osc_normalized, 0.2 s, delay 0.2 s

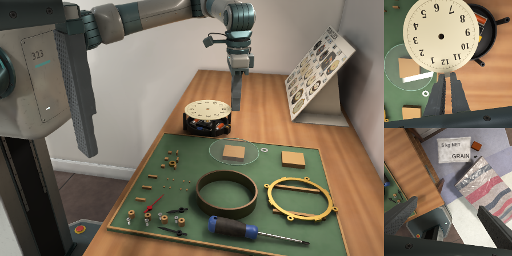R 426 -488 349, 0 0 -100, -58 -82 0, 128. L 574 204 116, 3 0 -100, -20 98 0, 11. Base. Camera 626 -665 508, -19 86 -48, 98 21 0

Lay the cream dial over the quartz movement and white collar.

[-0.001, 0.002, 0.001, 0.000, 0.000, 0.000, -1.00, -0.026, 0.032, -0.056, 0.006, 0.000, -0.167, 1.00, 0.000, 0.000, 0.000]
